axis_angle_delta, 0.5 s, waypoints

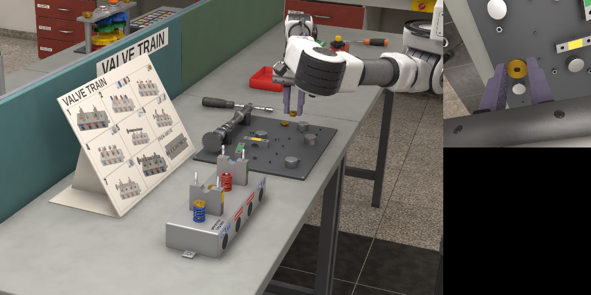R 567 -43 1005, 0 -1 -100, 100 -3 0, 25. Base. Camera 146 1753 1671, 30 -87 -39, -94 -34 3

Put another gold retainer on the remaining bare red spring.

position: 3.4 20.0 4.9; rotation: 0.78 -0.61 0.10 0.5; gripper: 0.0
base: 0.0 0.0 0.0
